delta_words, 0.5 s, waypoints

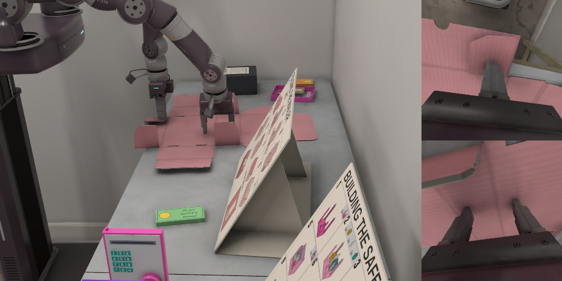R -12 648 1493, 2 95 31, -100 0 6, 71. L -194 641 1612, 0 100 0, 6 0 100, 0. Base. Camera 666, -2 42 91, 100 5 0

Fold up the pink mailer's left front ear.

R left 1 down 7 away 1 tipaway 0 open 1 L right 1 up 48 away 6 cw 3 open 15 B500500500
